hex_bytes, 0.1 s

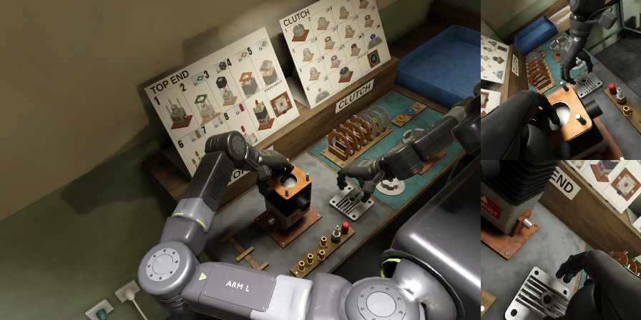R 245 872 673, 0 100 0, -65 0 76, 57, tips 15 10 124, 23 82 125, 7 83 125, -10 40 67, -22 39 59. L 21 753 611, 9 99 -10, -78 1 -62, 16, tips 17 -25 107, 17 -69 108, 6 -44 73, -10 -41 62, -21 -39 57. Base. Camera 1787, -7 72 69, 100 10 0

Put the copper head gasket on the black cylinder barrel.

8008008008008008006788008008008008008008008008008008008008008008008087FF7BC800800800D4580080080080080080080080080080180181A7FE806819800800800
